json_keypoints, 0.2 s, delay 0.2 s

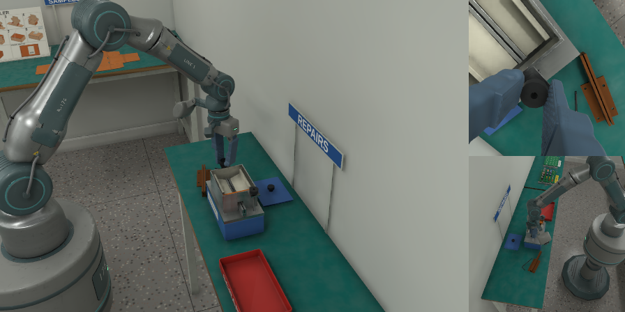R 522 273 154, -1 -1 -100, -68 73 0, 24. Base. Camera 438 -901 898, 9 84 -53, 99 -13 -3
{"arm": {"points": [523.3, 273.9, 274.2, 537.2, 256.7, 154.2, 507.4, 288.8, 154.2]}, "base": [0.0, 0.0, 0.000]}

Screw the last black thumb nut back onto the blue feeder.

{"arm": {"points": [533.9, 277.0, 274.7, 530.8, 256.6, 154.9, 535.8, 296.4, 154.6]}}
